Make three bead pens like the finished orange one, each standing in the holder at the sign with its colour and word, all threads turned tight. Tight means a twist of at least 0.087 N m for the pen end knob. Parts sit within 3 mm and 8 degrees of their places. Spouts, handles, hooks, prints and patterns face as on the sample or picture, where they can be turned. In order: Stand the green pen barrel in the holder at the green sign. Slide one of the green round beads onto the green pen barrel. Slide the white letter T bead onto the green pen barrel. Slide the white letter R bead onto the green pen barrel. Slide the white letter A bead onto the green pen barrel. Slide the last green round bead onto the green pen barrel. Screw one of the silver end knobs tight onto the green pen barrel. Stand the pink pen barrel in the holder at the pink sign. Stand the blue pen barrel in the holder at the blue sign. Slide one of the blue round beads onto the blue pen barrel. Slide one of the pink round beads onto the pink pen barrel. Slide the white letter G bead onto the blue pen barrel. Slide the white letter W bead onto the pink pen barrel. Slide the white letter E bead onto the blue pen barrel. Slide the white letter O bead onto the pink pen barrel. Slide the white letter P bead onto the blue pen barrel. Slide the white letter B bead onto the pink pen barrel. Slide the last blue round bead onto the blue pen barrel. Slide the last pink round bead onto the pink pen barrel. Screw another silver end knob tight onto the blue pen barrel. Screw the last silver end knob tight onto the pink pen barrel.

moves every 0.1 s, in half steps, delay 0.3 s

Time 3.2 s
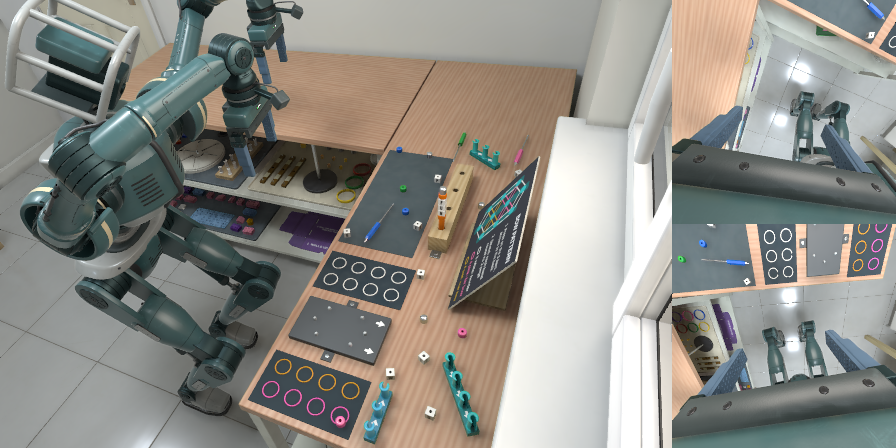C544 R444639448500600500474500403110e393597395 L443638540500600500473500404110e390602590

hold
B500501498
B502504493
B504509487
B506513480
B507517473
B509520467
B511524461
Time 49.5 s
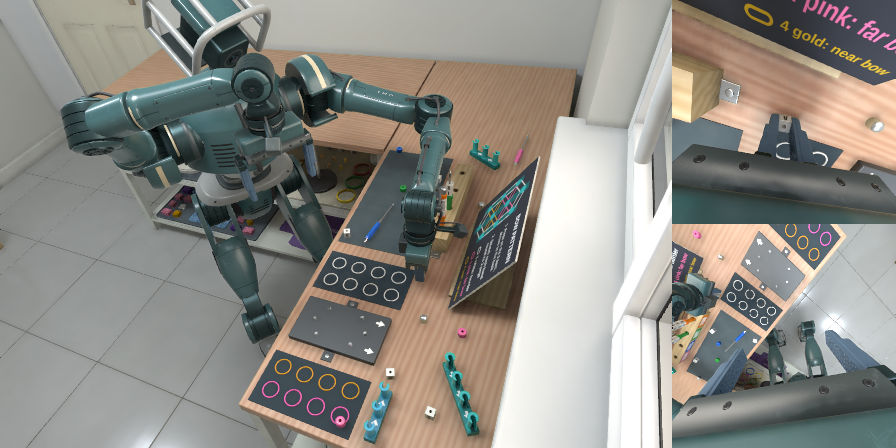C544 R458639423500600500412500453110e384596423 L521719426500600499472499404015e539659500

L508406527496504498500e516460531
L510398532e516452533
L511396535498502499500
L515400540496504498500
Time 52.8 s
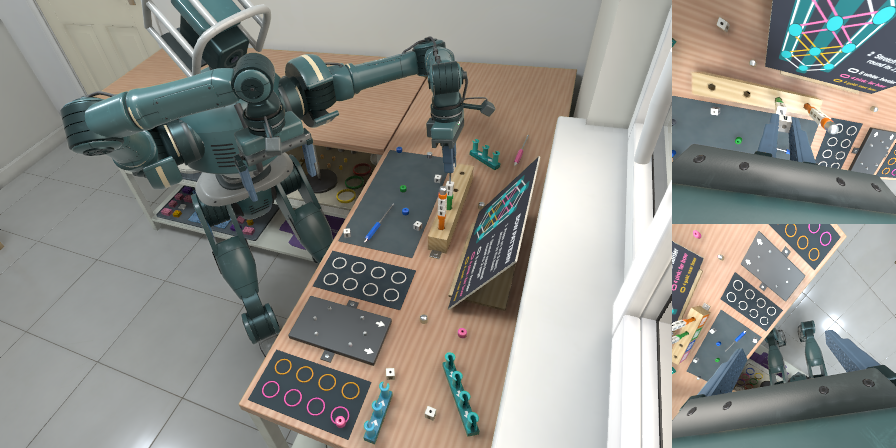C544 R458639423500600500412500453110e384596423 L544678471506599485460488409015e545646551

L499506502
L502508501
L500508500504502502500
L500506500505502503500
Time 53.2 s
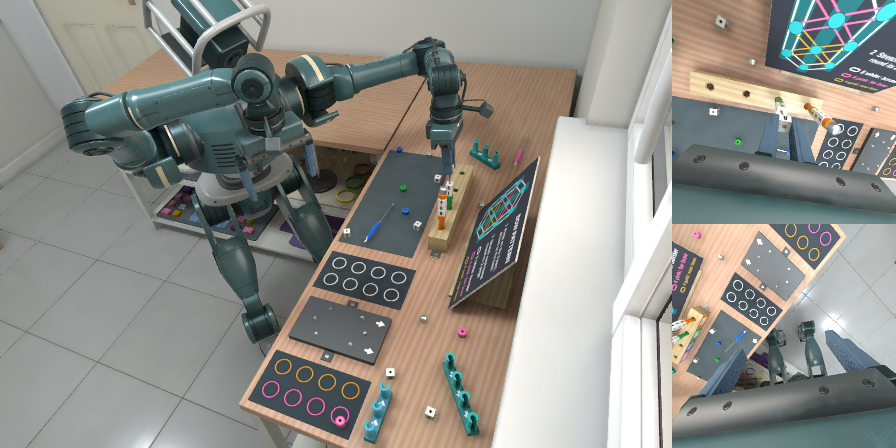C544 R458639423500600500412500453110e384596423 L544679471506599485460488409015e544647551

hold
hold
hold
L500512496513500505500
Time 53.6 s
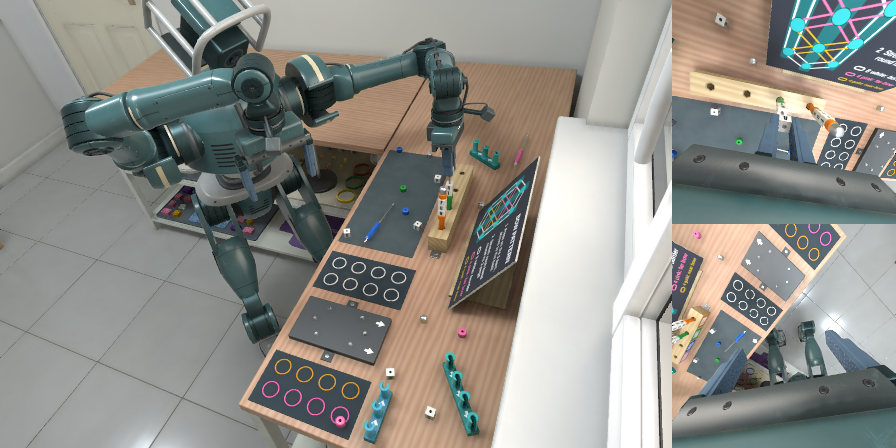C544 R458639423500600500412500453110e384596423 L544681471504599487459490409015e545647550

L502524492525500508500e509496453
L503532495520500506500e505496464
L501528498506500501515
L500518500
hold
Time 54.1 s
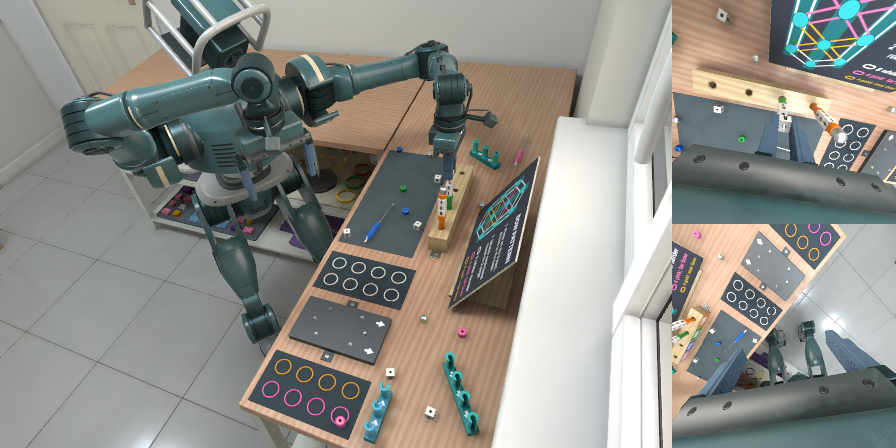C544 R458639422500600500412500453110e384596423 L544684470500600498459499409015e546646544

hold
hold
hold
L500500500500500500470
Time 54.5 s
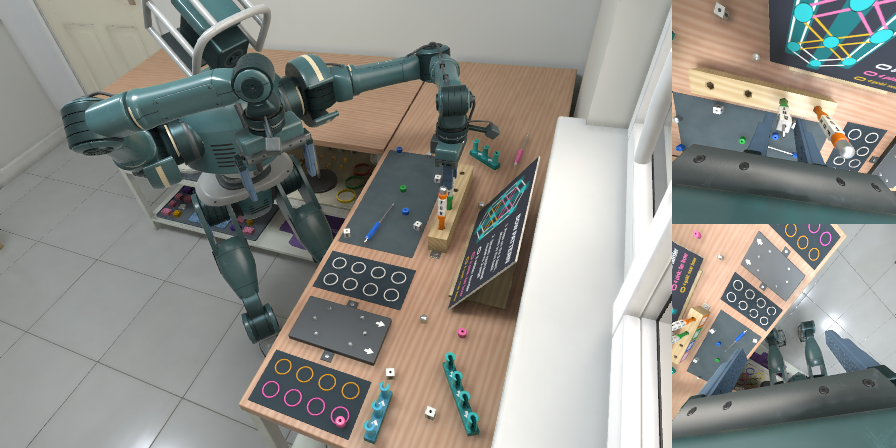C544 R458639423500600500412500453110e384596423 L545687470500600499459499409030e546647544

hold
hold
hold
hold
hold
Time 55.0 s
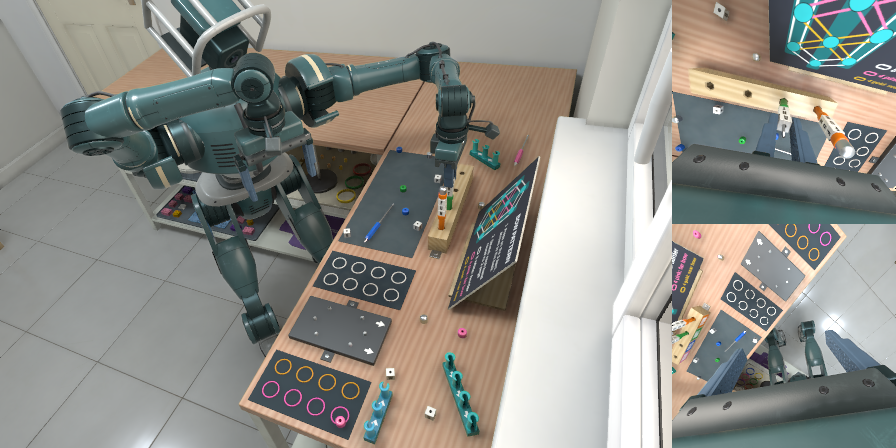C544 R458639423500600500412500453110e384596423 L545687470500600499459499409016e546647544

L500500500500500500515
hold
hold
hold
hold
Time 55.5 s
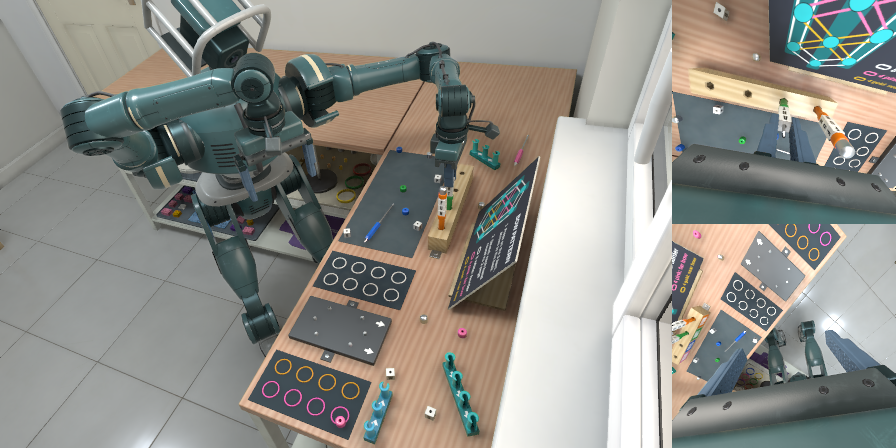C544 R458639423500600500412500453110e384596423 L545687470500600499459499409021e546647544

hold
L483494507
L466490518
L450502535501500503500
L443522549503500506500
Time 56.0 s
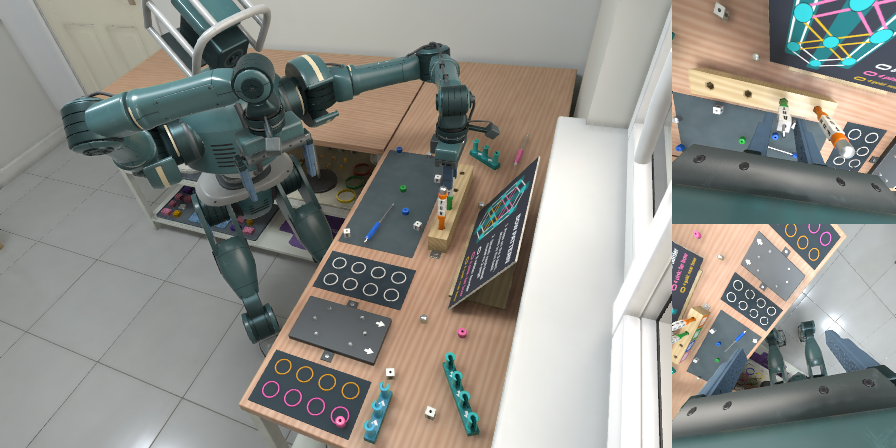C544 R458639423500600500412500453110e384596423 L543687470500600499459499409030e546647544

L446544560504500509500
L454556566503500508500
L457558574503500506500
L458554575503500506500
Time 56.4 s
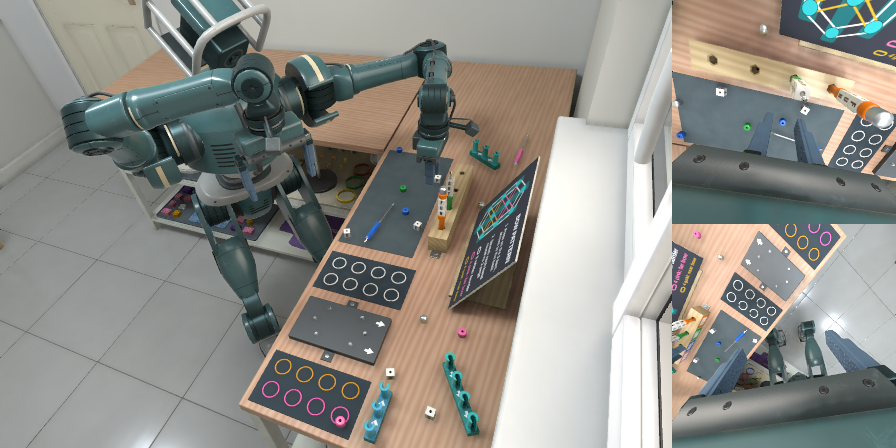C544 R458639423500600501412500453110e384596423 L532691480497600501459500409030e544648553

L459552574504500509500
L464550569503500511500
L474538554503500508500
L484526535503500506500
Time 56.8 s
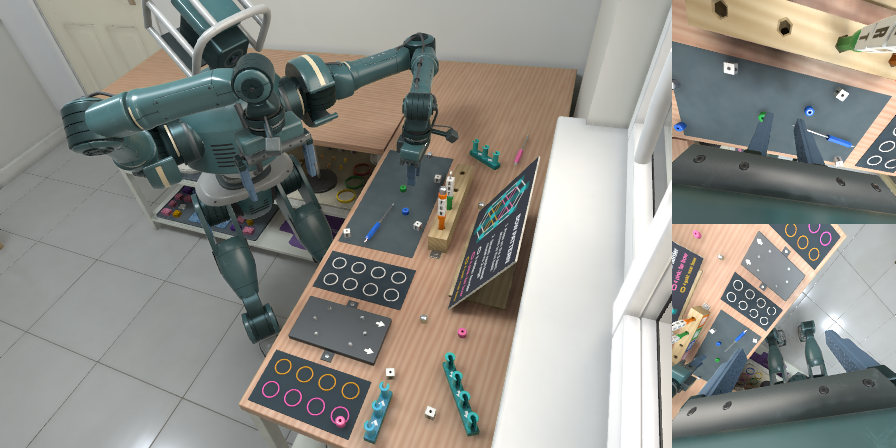C544 R458639423500600501412500453110e384596423 L523703496492600503459500409030e538648569

L493514517
L497504505
hold
hold
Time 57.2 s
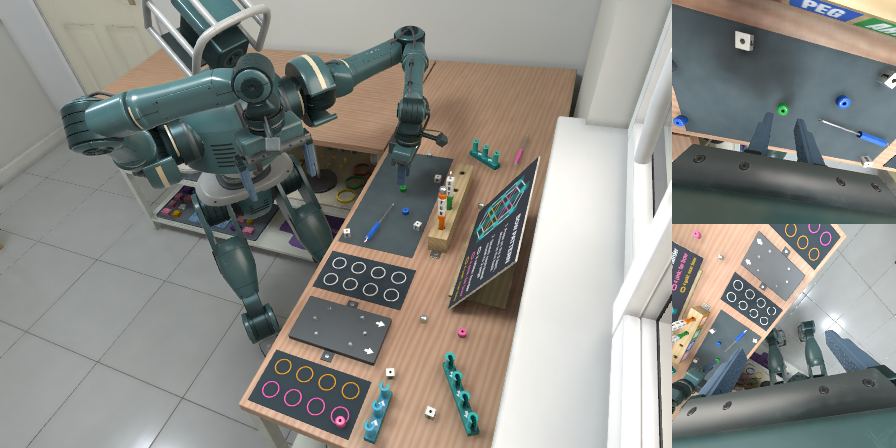C544 R458639423500600500412500453110e384596423 L519709504487599505459499409030e533647576

L500522500
L500542500
L500546500
L500536500
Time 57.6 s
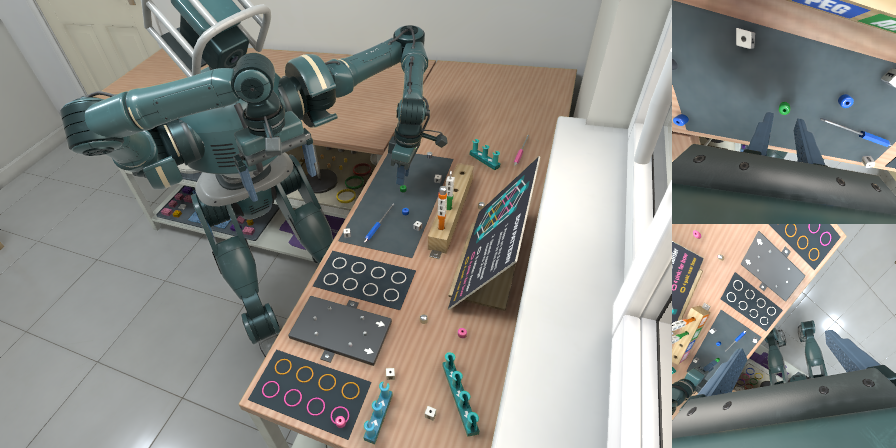C544 R458639423500600500412500453110e384596423 L519711504487599505459499409030e533647576

L500522500
hold
hold
L500498500500500500470
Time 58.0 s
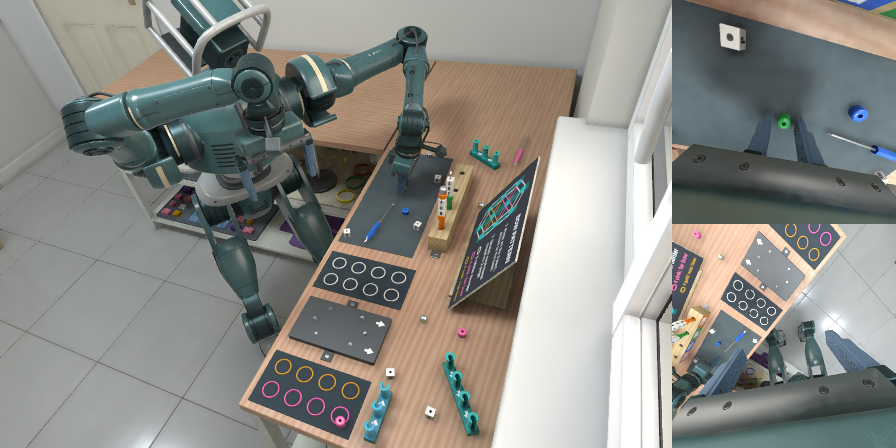C544 R458639423500600500412500453110e384596423 L519719504487599505459499409030e534647574

hold
hold
hold
hold
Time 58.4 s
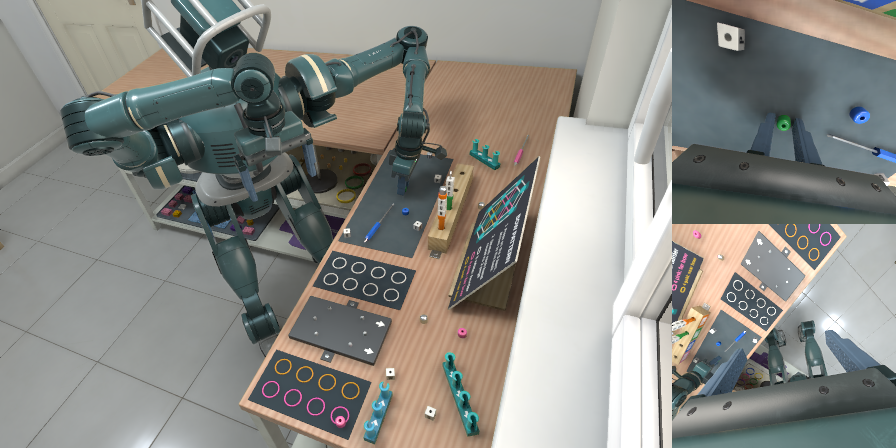C544 R458639423500600500412500453110e384596423 L519719504487599505459499409018e534647574

hold
L504480497
L509456491498500499500e499506506
L522434475496500498500
L536424458496500498500
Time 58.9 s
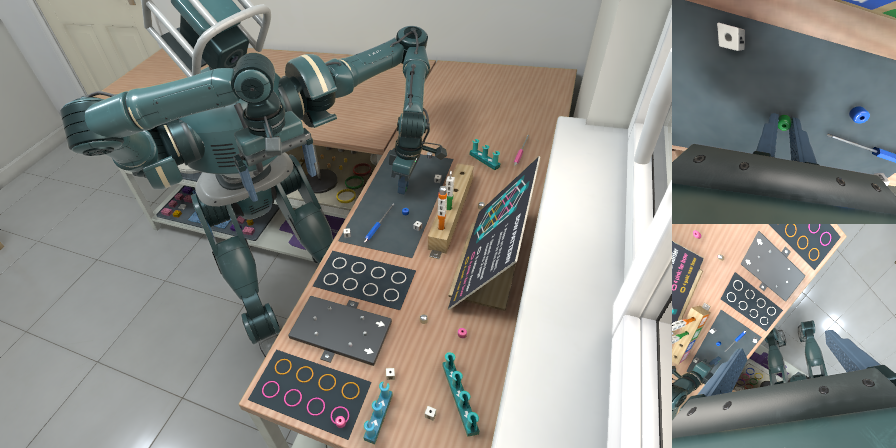C544 R458639423500600500412500453110e384596423 L519718504487599505459499409017e534647574

L541418447496500500500
L543416443494500499500
L544416442495500497500
L542418441495500497500
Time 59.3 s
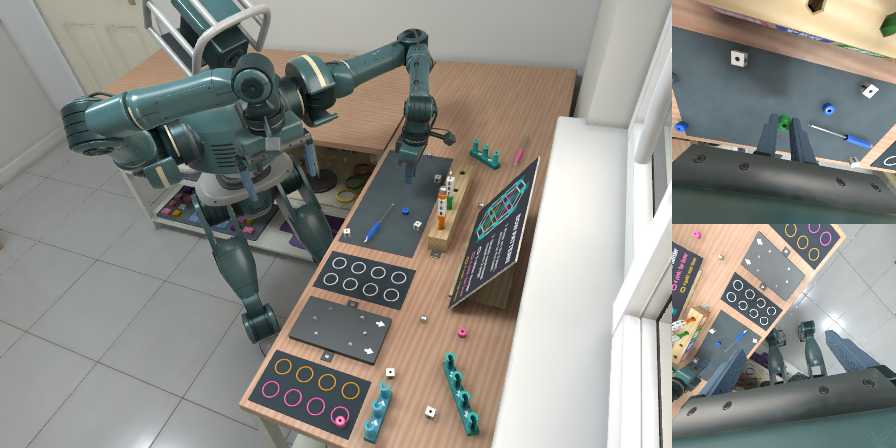C544 R458639423500600500412500453110e384597423 L525701496488599502459497409017e537648570

L540418440495500497500
L540424440495500497500
L549440436493500496500e516486439
L554462436491498495500e513484446
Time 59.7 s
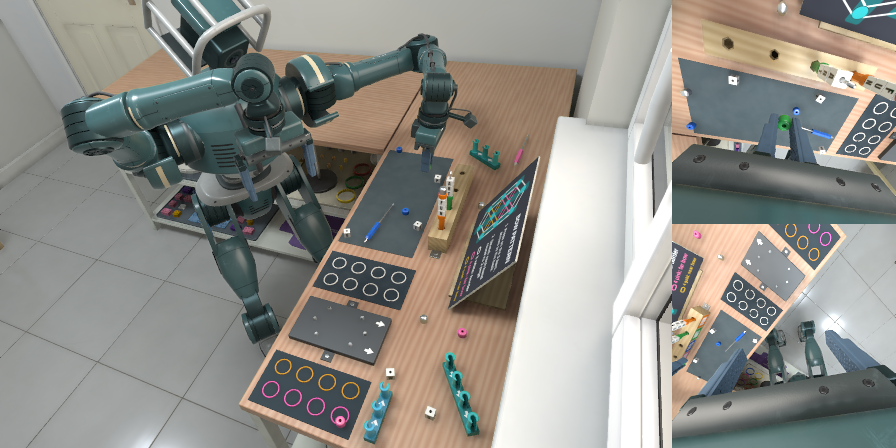C544 R458639423500600500412500453110e384597423 L534685485489599499459494409017e541648561

L547484448491498495500
L535502464493500496500
L518508482495500497500
L507504495
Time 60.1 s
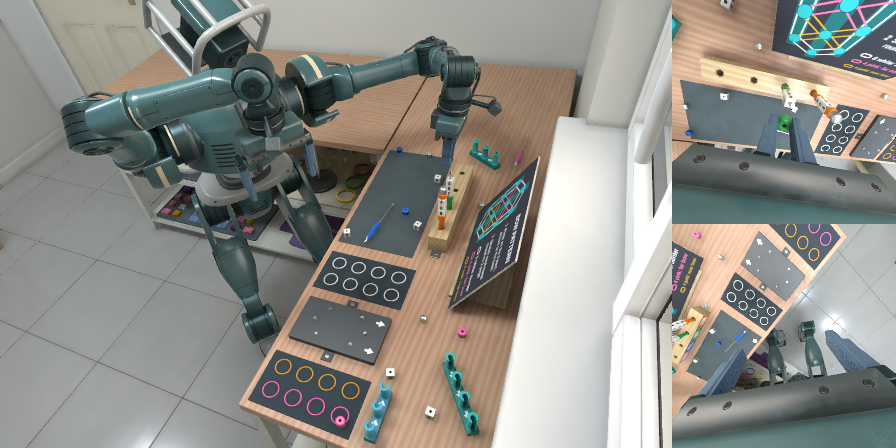C544 R458639423500600500412500453110e384596423 L545674471492599492460490409017e546645546

hold
hold
hold
L496502503
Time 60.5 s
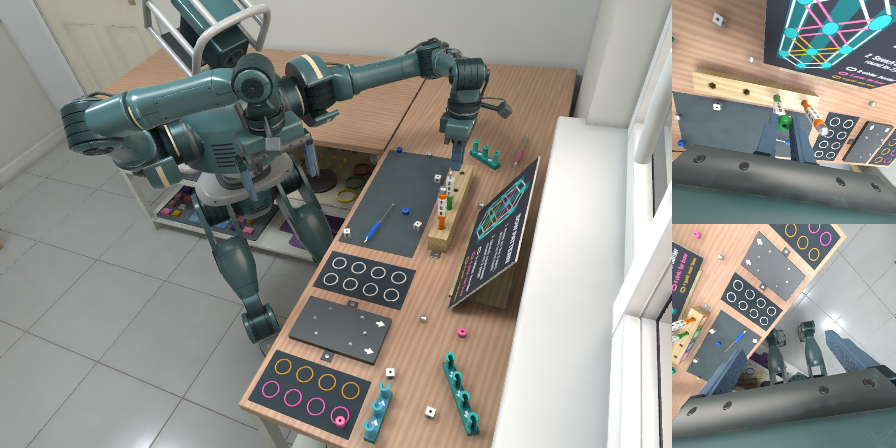C544 R458639423500600500412500453110e384596423 L548675469493599490459488409017e546645545

L491504504
L488504505
L491504504
L491504504
L491504504
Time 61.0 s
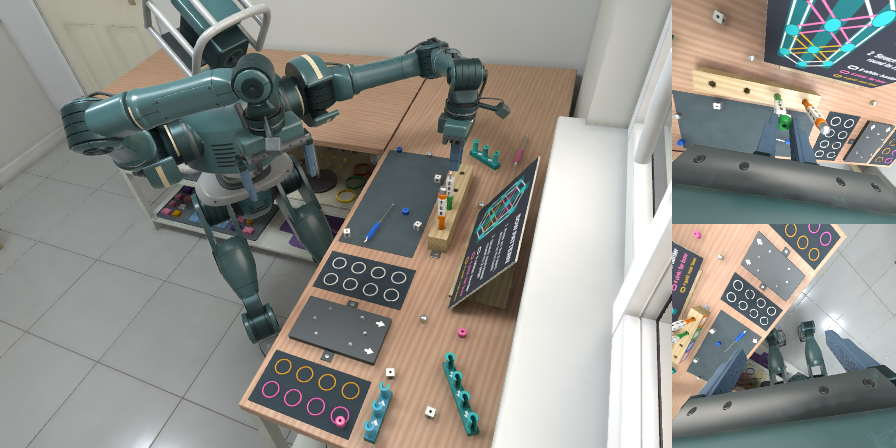C544 R458639423500600500412500453110e384596423 L546675469493599490459488409017e546645545

L494504503
L497506501
L500510500
L500510500
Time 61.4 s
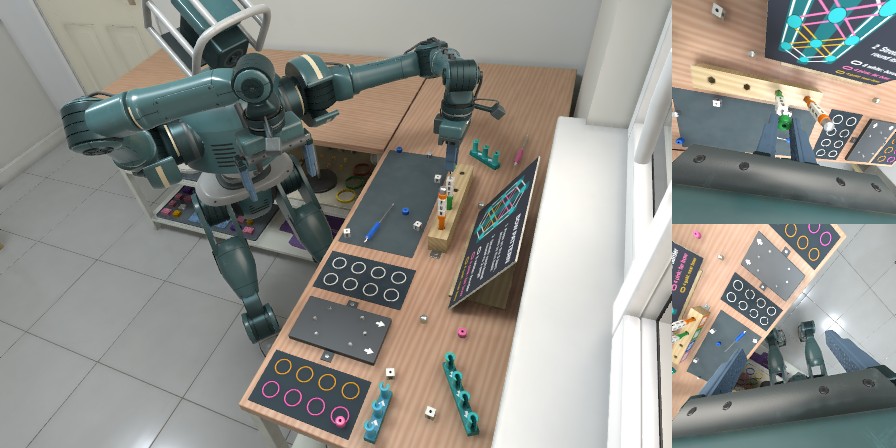C544 R458639423500600500412500453110e384596423 L544676470493599490459488409017e545645547

L499508502
hold
L499504502
L497506505
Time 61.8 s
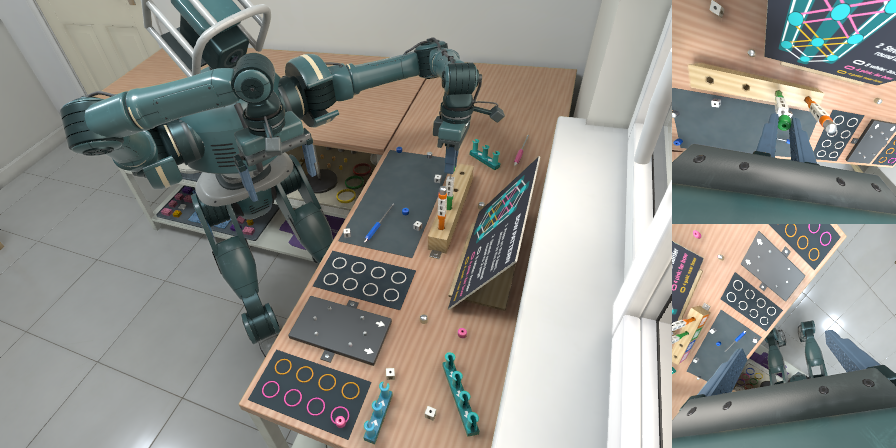C544 R458639423500600500412500453110e384596423 L544678470493599490459488409017e545646547

L497506505
L498506504
L500508500502500501500
L500508500505500503500
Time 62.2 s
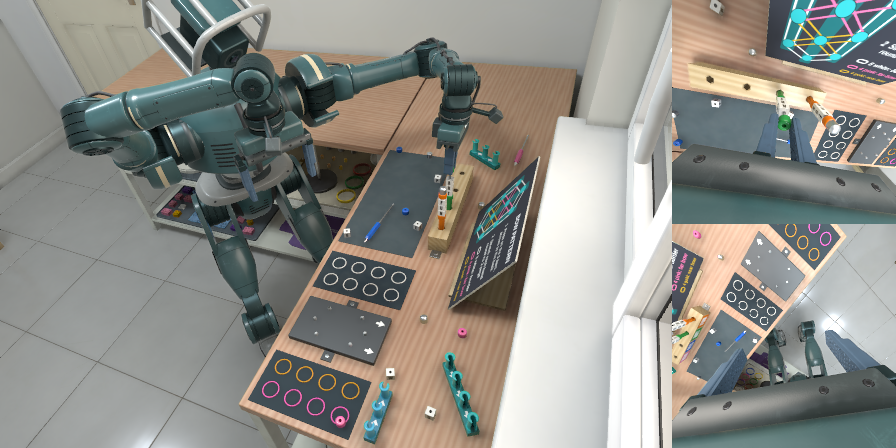C544 R458639423500600500412500453110e384596423 L544679471493599490459488409017e545646548

L500506500505500503500
hold
hold
L502508496513502505500
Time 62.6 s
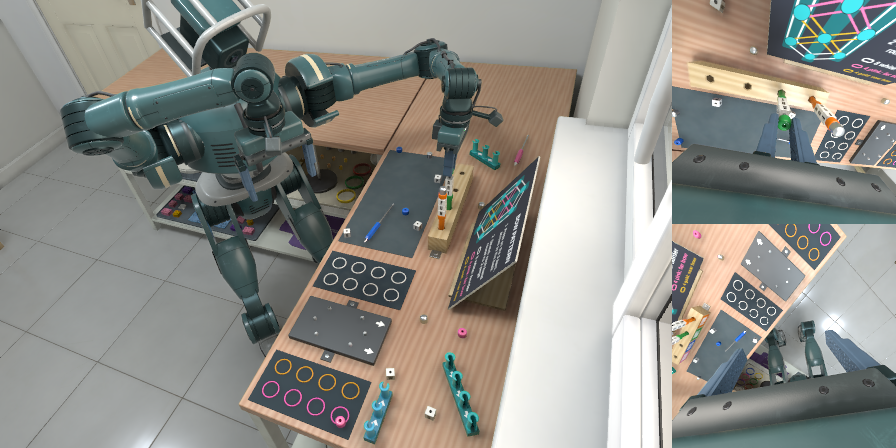C544 R458639423500600500412500453110e384596423 L544680471491599493460490409017e545646548

L504516493525502508513
L502514492520502506500
L501504498508500502500
hold
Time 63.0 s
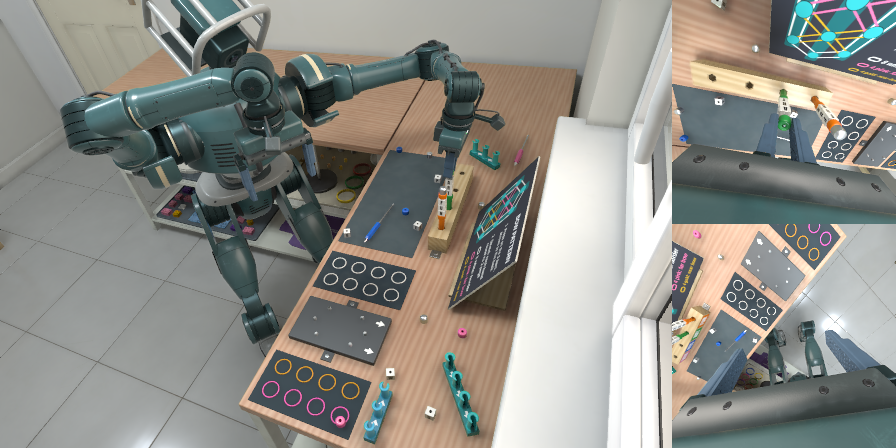C544 R458639423500600500412500453110e384596423 L544682471489599499459495409017e546646545

hold
hold
L507484495498506499500
L519474490499512497500
L542488493497526496500
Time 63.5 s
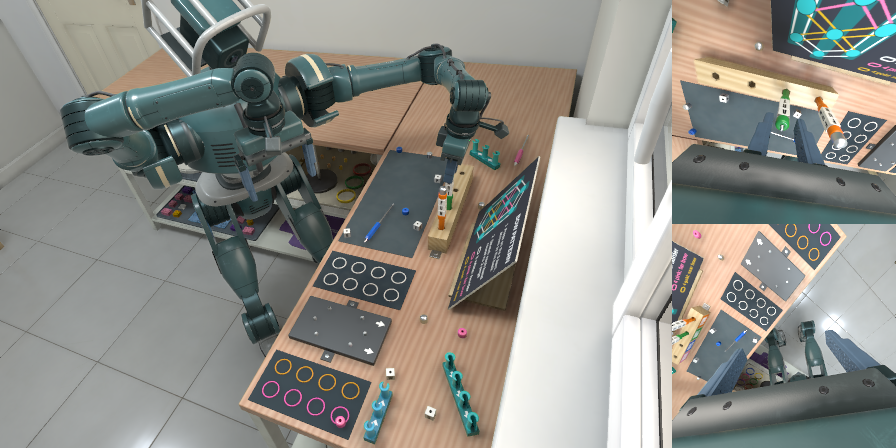C544 R458639423500600500412500453110e384596423 L544683470487599505459500409030e546647540

L562514498497540494500
L570538514495546493500
L563556526495546493500
L553570532494546495500
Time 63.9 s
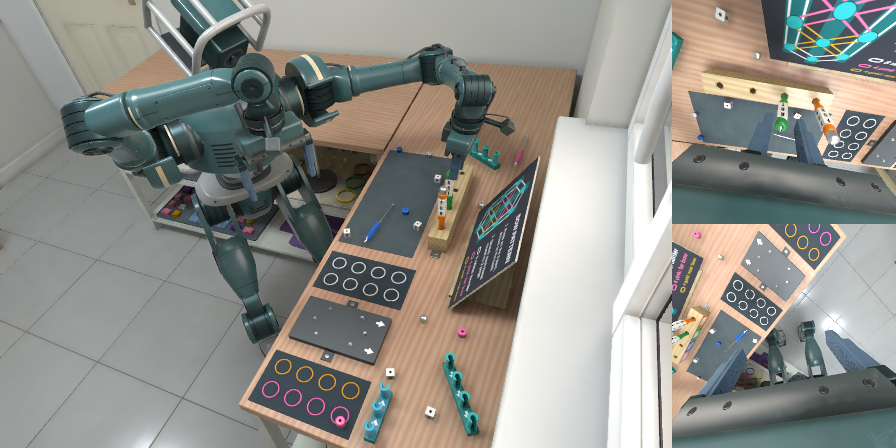C544 R458639423500600500412500453110e384596423 L549680469489599505450499413030e547646538

L541578533492546494500
L530582529492544494500
L520578526494540495500
L514562521495532497500
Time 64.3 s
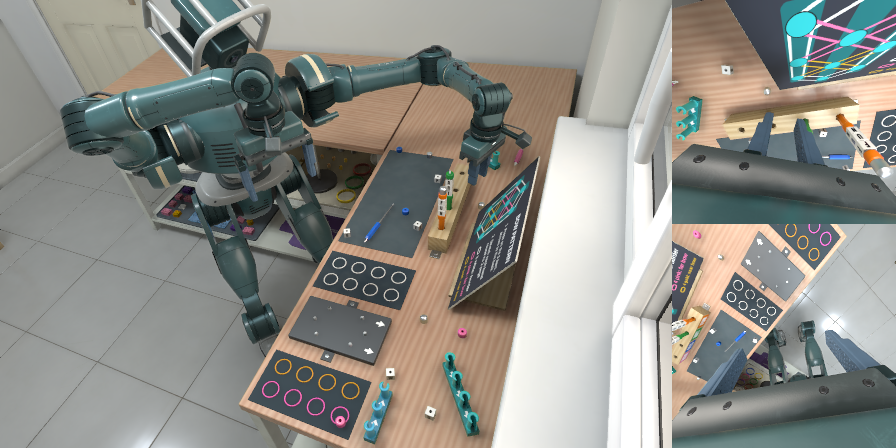C544 R458639423500600500412500453110e384596423 L563693474496600503421499438030e546649545

L509542514496522498500
L504520505498510499500
L502506501
L500500500500500500500
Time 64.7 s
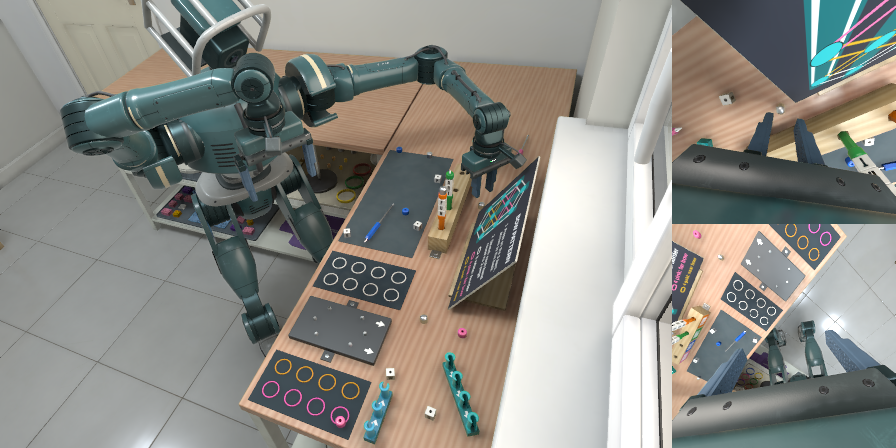C544 R458639423500600500412500453110e384596423 L568708479500600499408499462030e544651551

hold
L500502500
L502520501
L501540503
L499546502
